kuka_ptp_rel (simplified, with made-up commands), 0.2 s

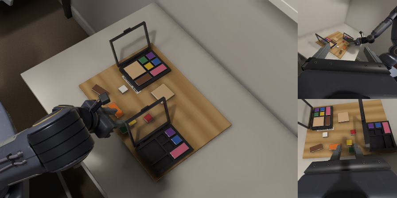R joints 10 40 21 134 33 -44 129, 467 -127 84, 69 11 -71, 15 -99 0, 40. L joints 31 0 -12 119 57 82 65, 364 252 321, 47 -84 -26, -80 -53 27, 110. Torso joints 519. Base. Camera 259 -639 1110, 27 44 -86, 87 -49 3

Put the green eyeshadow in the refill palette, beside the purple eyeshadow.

R: PTP_REL {A1 1.02, A2 2.41, A3 -0.27, A4 -0.28, A5 -0.28, A6 -2.77, A7 1.38}
L: PTP_REL {A1 -0.03, A2 -0.14, A3 0.02, A4 -0.06, A5 -0.02, A6 0.06, A7 0.19}
SET_torso({t1 -0.9})
